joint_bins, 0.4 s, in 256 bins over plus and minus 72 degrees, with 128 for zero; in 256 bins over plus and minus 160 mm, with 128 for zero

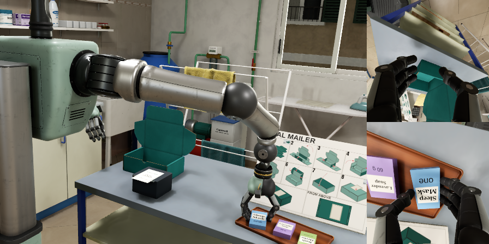R joints 73 76 -99 78 -64 1 -9, 433 -591 30, 0 0 -100, -21 98 0, 52, tips 0 -37 145, 23 33 147, 0 33 147, -23 33 147. L joints 90 54 -103 102 -57 9 -20, 544 201 146, 8 -39 -92, 94 34 -7, 45, tips 0 32 145, 23 -31 146, 0 -30 146, -23 -30 147. Torso joints 839. Base. Camera -708 -869 639, 86 44 -25, 47 -88 5

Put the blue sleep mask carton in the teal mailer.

136 132 134 136 115 125 132 71 128 136 127 128 125 127 128 128 127 128 129 127 128 128 128 128 128 128 128 92 128 128 128 128 128 128 128 128 128 128 128 128 128 128 128 128
